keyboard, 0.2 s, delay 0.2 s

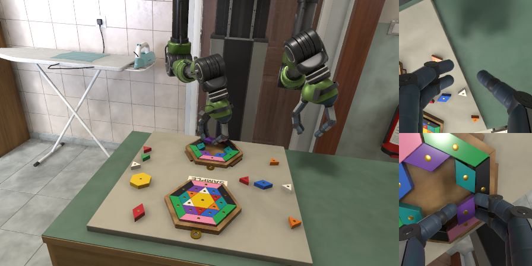R 59 425 803, -16 98 13, -75 -21 63, 21, tips 0 -20 145, 12 19 146, -12 19 146. L 336 327 699, 0 100 0, 82 0 -57, 31, tips 0 24 146, 12 -24 147, -12 -23 147. Base. Camera 1307, 2 45 89, 100 -5 0

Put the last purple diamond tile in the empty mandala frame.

R> f1 z2 thumb 0 -4 1 index 0 4 1 middle 0 4 1
